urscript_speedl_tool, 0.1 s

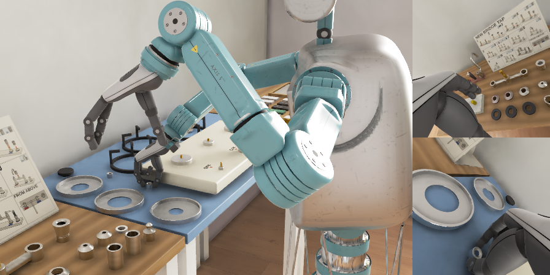R -179 612 1365, 0 100 0, -98 0 22, 10, tips 16 30 124, 16 66 125, 7 44 74. L -139 286 823, 0 100 0, 100 0 -1, 96, tips 15 12 123, 21 -106 124, 4 -106 125. Base. Camera 628, -1 33 95, 100 2 0

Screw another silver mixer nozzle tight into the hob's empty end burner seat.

speedl(in_tool([0.000, 0.000, 0.000, 0.00, 0.00, 0.00]), a=5) # right
rq_move(239) # right
set_thumb([-0.010, 0.008, 0.000]) # right
set_index([-0.010, -0.007, 0.000]) # right
set_middle([0.000, 0.000, 0.000]) # right
speedl(in_tool([0.000, 0.000, 0.000, 0.00, 0.00, 0.00]), a=5) # left
rq_move(0) # left
set_thumb([0.000, 0.000, 0.000]) # left
set_index([0.000, 0.000, 0.000]) # left
set_middle([0.000, 0.000, 0.000]) # left
set_base([0.000, 0.000, 0.00])
